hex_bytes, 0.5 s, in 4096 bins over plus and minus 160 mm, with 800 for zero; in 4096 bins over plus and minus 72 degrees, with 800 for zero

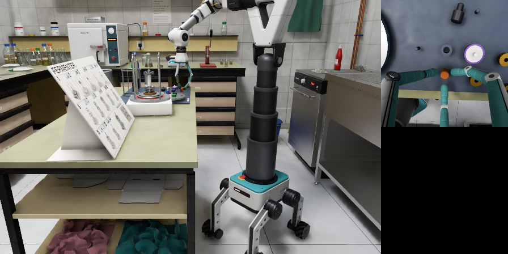R -55 295 1749, 0 100 0, 47 0 88, 30, tips 0 -21 199, 18 11 200, -19 11 199. Base. Camera 1157, 0 30 95, 100 0 0

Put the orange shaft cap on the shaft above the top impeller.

80780385E800800800D5880080D8007EC7F38008127FB7FF800800800
